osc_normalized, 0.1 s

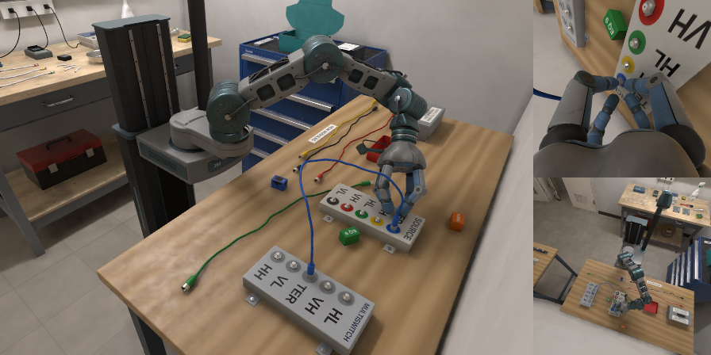R 691 67 66, 31 -65 -70, 44 75 -50, 23, tips 0 -23 157, 18 0 156, 0 20 156, -21 0 156. Base. Camera 816 -606 583, -49 65 -58, 79 62 2

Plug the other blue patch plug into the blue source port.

[-0.022, 0.042, 0.101, 0.036, 0.001, 0.047, 0.58, 0.000, 0.000, 0.000, 0.000, 0.000, 0.000, 0.000, 0.000, 0.000, 0.010, 0.000, 0.004, 0.000, 0.000, 0.001]
